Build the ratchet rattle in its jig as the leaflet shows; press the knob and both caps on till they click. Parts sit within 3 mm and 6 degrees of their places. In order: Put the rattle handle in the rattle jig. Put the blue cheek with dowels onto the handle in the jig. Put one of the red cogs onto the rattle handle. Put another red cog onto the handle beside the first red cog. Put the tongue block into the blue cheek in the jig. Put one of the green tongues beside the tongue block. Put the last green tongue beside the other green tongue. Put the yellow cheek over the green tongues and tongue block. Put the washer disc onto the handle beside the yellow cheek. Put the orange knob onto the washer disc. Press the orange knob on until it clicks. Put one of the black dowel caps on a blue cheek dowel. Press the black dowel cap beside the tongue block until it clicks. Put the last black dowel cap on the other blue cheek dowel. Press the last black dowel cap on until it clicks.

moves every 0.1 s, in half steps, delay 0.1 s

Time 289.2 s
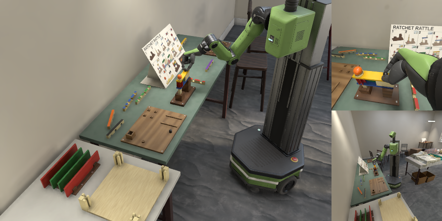C537 R524743667469584457417497555004t515533624i516559626m507545562r490543556e602752714

hold
hold
Rt500504499i501495499
Rt501500500i500499500
Rt500498500i500501500
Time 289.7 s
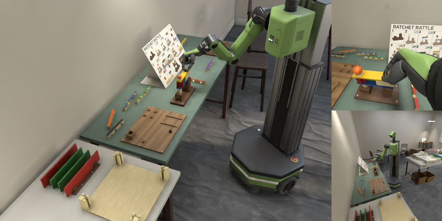C537 R524744667469584456417497555004t515533624i516559626m507545562r490543556e602752714

Rt500497500i500503500
Rt500496500i500504500
Rt500495500i499507499m500500502r500499502
Rt500498500i499505499m500497504r500498506
Ri499503499m500500506r500498508
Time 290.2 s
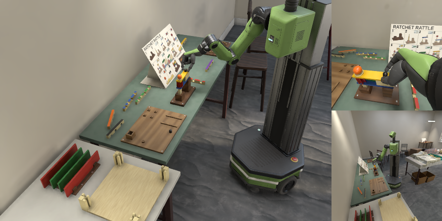C537 R524744667469584456417498555012t516527625i515565626m507545563r490542556e602752714

Rm500498505r500498506
Ri500499500m500500506r500499505
R500498498m500500505
R500492498m499501505
R500486498t499505500i500495500
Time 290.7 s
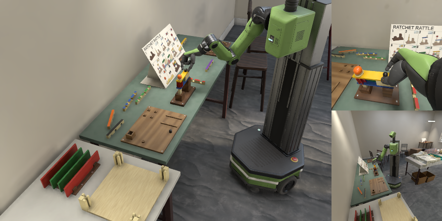C537 R524743667469584456417498555012t516528624i515566625m507543572r490540565e602752714

R502484500
R502488500502500500500t500505500i501495500m500500501
Rt501505499i501494499
Rt502516495i503484495m500500498r500501498
Rt500504499i500495499m500500499r500501500
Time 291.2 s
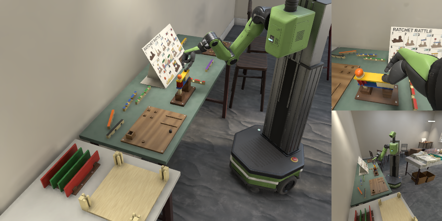C537 R525740667469585457417497555002t515534624i516559625m506543574r490540566e600751712

Rt501512496i502489496m500500498r500500498
Rt499498502i499502502m500500501r500499502
hold
Rt499499502i499501502
Rt500503501i500497501m500500501
Rt500504500i501496500
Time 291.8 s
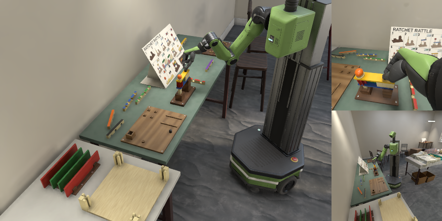C537 R525740667469585457417497555000t515539624i516554626m506544574r490540566e600751712

R500504500t502517494i503483493m500500499r500501498
R500508500t504532483i507468482m500500497r500500497
R500512500t505537479i508464478r500500497
R500512500t504531484i506469483m500500497r500500497
R500516500500500500500t503526488i505474487m500500497r500500497
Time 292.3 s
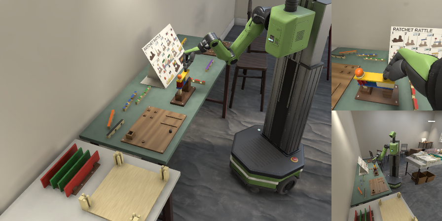C537 R525741666468584457417497555000t515543624i517551625m506544572r490540563e600752713

R498520500t503521491i504479490m500500497r500500497
R498522500t502515494i502484493m500500497r500501498
R498522500t501509497i501490496
R498522500t500507498i499492497m500500501r500501501
R496518501501500498500t499504499i496495498
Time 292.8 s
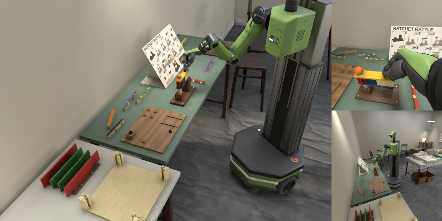C537 R525742666468584456416497555000t514547622i520548625m506544567r490541560e602752713

R497520505t503505499i499494498
Rt505507498i501493497
Rt505504499i500496498m500500501r500500501
R498520509
Ri500497499
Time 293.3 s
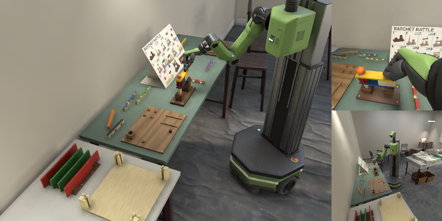C537 R525742666468584456416496554000t509544623i518547624m506544570r490541562e602752713

R498518509m500500501
R498512509r500499501
R498504509501502498500
R498496507t507508499i500496499
R499494504t507508499i500497499
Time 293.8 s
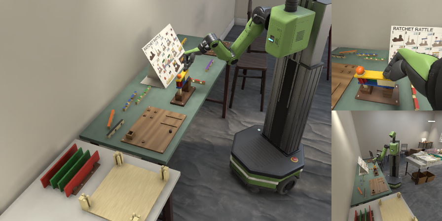C537 R525742667468584457417497555000t508543623i518545624m506544571r490540563e601752713

R498496500t507501501i499504501m500500501r500500501
R500500498t507489501i498514502m500500503r500500502
Rt508483501i498519501m500500503r500500503
Rt507483501i498519501
Ri498515500m500500501
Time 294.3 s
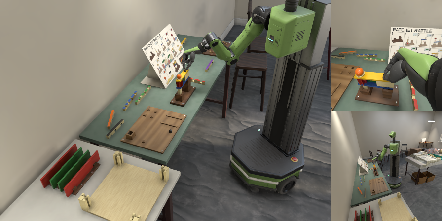C537 R525741667468584457417497555003t514533625i516558625m506544574r490540565e600751713

Ri499506500
Ri500501500
Ri500499500
hold
R500504500
R500512500
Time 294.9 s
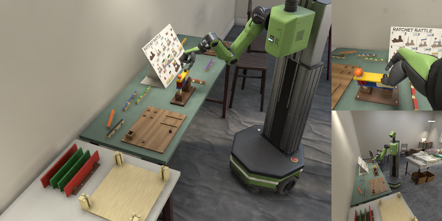C537 R524741667468584457417497555014t515526625i515567625m506544574r490540566e600751713

R500520500
R500520500
R500514500500500500500
R500510500
hold
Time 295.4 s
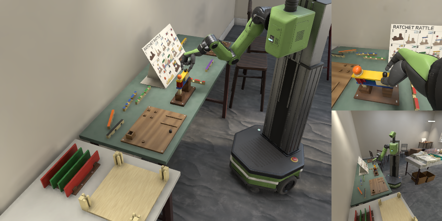C537 R524744667469584457417497555014t515526625i515567625m506544574r490540566e602752714

hold
R502502500500500500500t500502500i500499500
Rt500506500i500495500
R500502498
Rt500506500i500495500
Rt500505500i501494500
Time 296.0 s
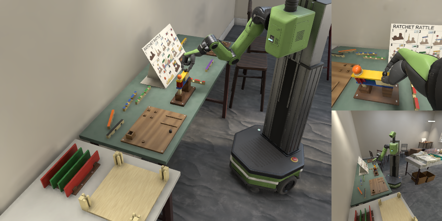C537 R524745667469584457417497555007t515531625i515563626m506543574r490540566e603752714

Rt500505500i501495500
Rt500500499i500496500
Rt500505498i500496498r500500499
Rt501510497i501492497m500500497r500500497
Rt501511497
